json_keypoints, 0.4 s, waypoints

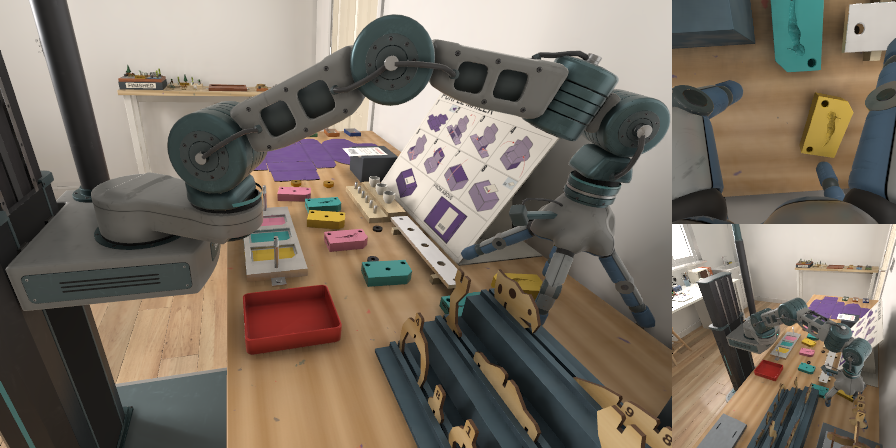R 674 -265 843, -3 3 -100, 74 68 0, 126, tips 0 -71 158, 124 0 138, 0 73 158, -124 0 138. Base. Camera 233 -639 1186, 23 86 -46, 97 -23 5
{"arm": {"points": [678.4, -268.6, 962.8, 620.8, -314.0, 843.1, 727.9, -215.4, 842.7], "thumb": [0.0, -71.4, 157.8], "index": [124.2, 0.0, 138.0], "middle": [0.0, 73.1, 157.7], "ring": [-124.2, 0.0, 137.9]}, "base": [0.0, 0.0, 0.000]}

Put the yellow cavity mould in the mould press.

{"arm": {"points": [679.6, -256.3, 965.2, 636.2, -291.6, 845.4, 715.6, -214.0, 845.3], "thumb": [0.0, -52.3, 157.7], "index": [123.6, 0.0, 138.5], "middle": [0.0, 54.2, 157.6], "ring": [-123.6, 0.0, 138.5]}}
